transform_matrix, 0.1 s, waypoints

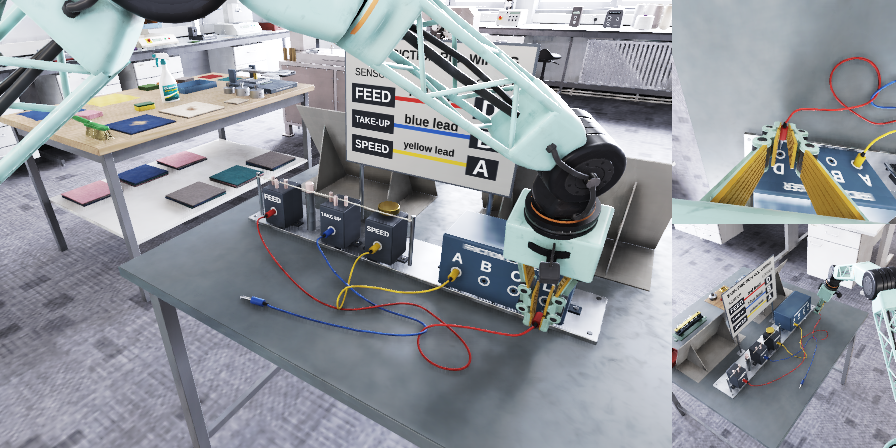R 817 -638 77, 31 0 -95, 0 100 0, 13. Camera 149 -687 582, 71 51 -48, 57 -82 -2
matrix: -0.949 0.003 0.314 0.817 0.003 1.000 -0.001 -0.638 -0.314 0.000 -0.949 0.077; gripper: 0.013

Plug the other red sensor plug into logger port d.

matrix: -0.959 -0.022 0.281 0.823 -0.023 1.000 0.001 -0.637 -0.281 -0.006 -0.960 0.077; gripper: 0.000
